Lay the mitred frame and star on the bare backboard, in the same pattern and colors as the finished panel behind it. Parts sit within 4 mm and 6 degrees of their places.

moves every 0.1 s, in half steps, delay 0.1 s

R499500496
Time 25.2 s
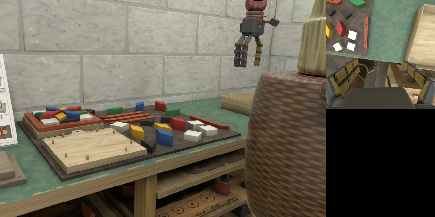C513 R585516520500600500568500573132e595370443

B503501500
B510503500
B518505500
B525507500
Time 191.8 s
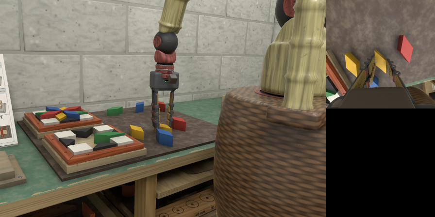C513 R504566484501600499593499536034e537399450

hold
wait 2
R504486499
R504472499
R502450499
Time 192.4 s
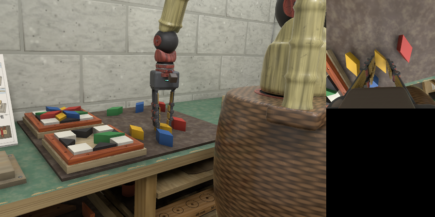C513 R504564484501600499593499536034e537398450

R501438494
R490436485500504500500
R477448470500508500500
R454468449500514500500
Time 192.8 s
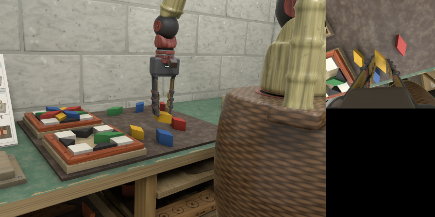C513 R503552482501600499594500534034e542391443

R438484429498518501500
R428496414498522501500
R421500409498524501500
R422502406498526501500
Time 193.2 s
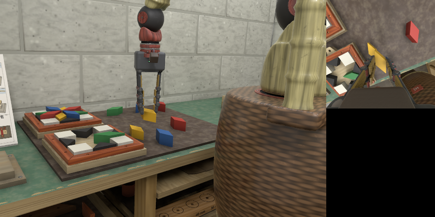C513 R489549468501600500598499521034e538388434

R422500406498526501500
R422500406498524501500
R420500407497524502500
R421500409498524504500
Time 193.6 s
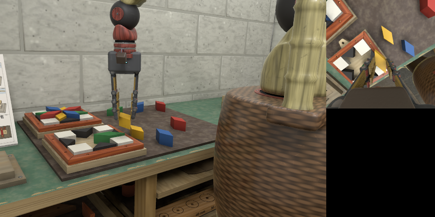C513 R472549449502600500600498503034e530390425

R426500412500524503500
R441502426498520501500
R455502446498516501500
R477506470
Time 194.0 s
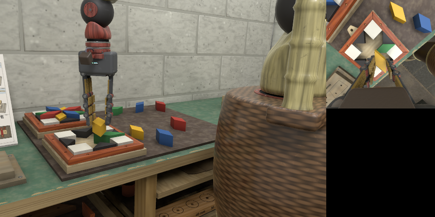C513 R458549433501600500599499488034e522392416

R491508487498504501500
R500510497
R502506499
hold
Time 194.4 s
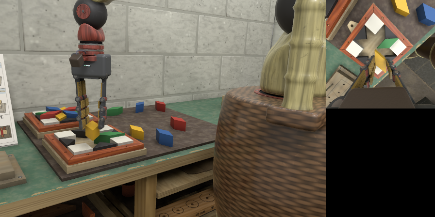C513 R455551430501600499599499485034e519394415

hold
hold
R503500500
hold
hold
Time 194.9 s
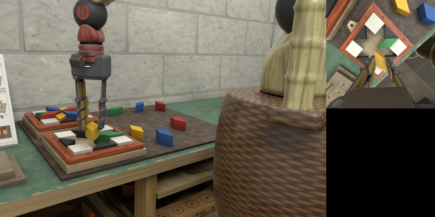C513 R455551430501600499599499485034e519394415

hold
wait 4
R504502499
R504506499
R504510499
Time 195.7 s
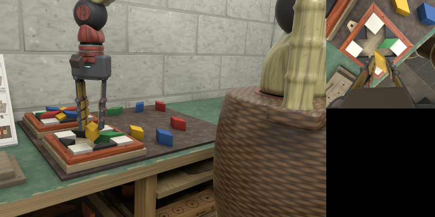C513 R455551430501600499599499485034e519394415

R502512499
R502512499
R503512498
R504512499
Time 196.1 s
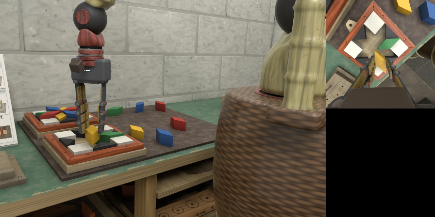C513 R455554430501600499599499485034e517396415

R504510499
R503510500
R503510498
R503512498
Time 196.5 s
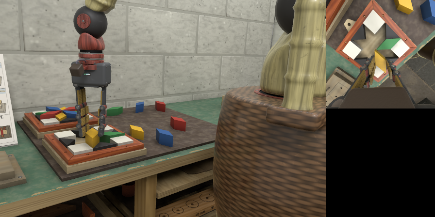C513 R455556430501600499599499485034e516397415

R503512498
R505510497
R505510494
R504510492
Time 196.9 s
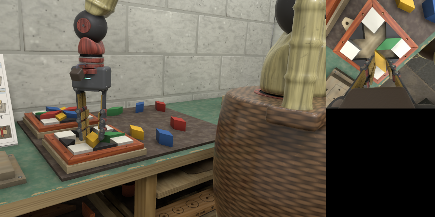C513 R456559430501600499599499485034e514399415

R505510494
hold
hold
hold
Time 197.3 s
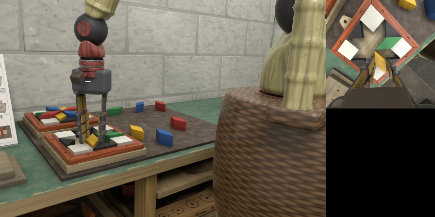C513 R456560429501600499599499485034e514400415

R503500498500500500510
R503500498500500500508
hold
hold
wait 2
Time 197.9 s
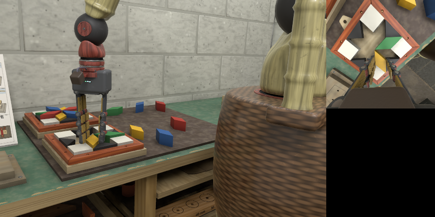C513 R456560429501600499599499485037e514400415

hold
hold
R502490499
R503478500500500500505
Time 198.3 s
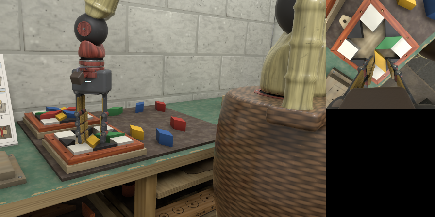C513 R456560429501600499599499485042e514400415

R506466505501498502500
R515464514500496500500
R528472539500490500500
R541486569500482500500
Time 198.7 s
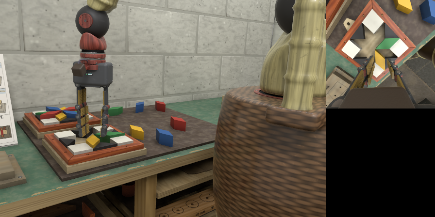C513 R457555430500600499599500486042e518396415

R559498598500476500500
R568500614500472500500
R573500622502470499500
R574500619503470500500
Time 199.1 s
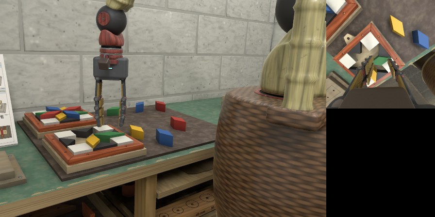C513 R467553448500600498600500502047e524394425

R566504605503474500500
R552508585502478499500
R533518555503486498500
R518524529503492498500
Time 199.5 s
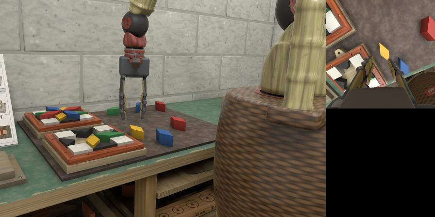C513 R480554470500600498598501521047e530394436

R509524509
R504516499
R503508498
hold
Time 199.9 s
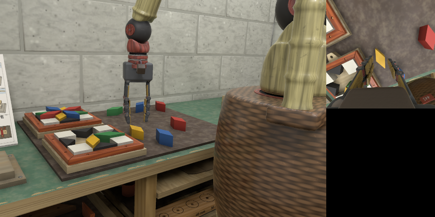C513 R482558473501600499597499524047e529396440

hold
hold
hold
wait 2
R503506500
